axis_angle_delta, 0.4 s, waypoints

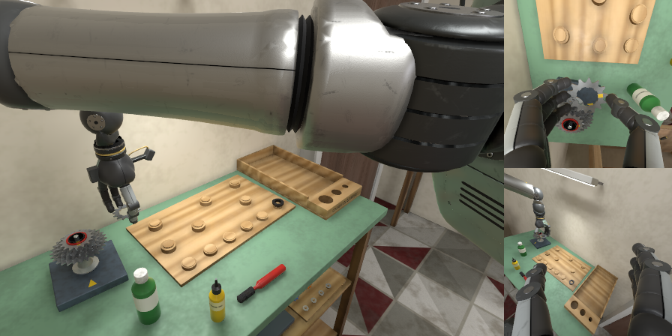R 512 -112 537, 51 81 -28, 85 -43 31, 126, tips 0 -75 145, 23 74 147, 0 74 147, -23 74 147. L 504 556 171, 2 -1 -100, -88 -48 -1, 57, tips 0 37 145, 23 -33 146, 0 -38 147, -23 -33 146. Base. Camera -116 427 603, 84 -24 -49, -27 -96 2

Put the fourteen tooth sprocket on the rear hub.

right position: 0.0 0.0 0.0; rotation: 0.83 -0.50 -0.24 0.1
left position: -1.8 9.3 -0.4; rotation: -0.02 0.01 -1.00 14.0; gripper: 4.2; thumb: 0.0 -0.3 -0.1; index: 0.0 0.0 0.0; middle: 0.0 0.5 -0.1; ring: 0.0 0.0 0.0
base: 0.0 0.0 0.0
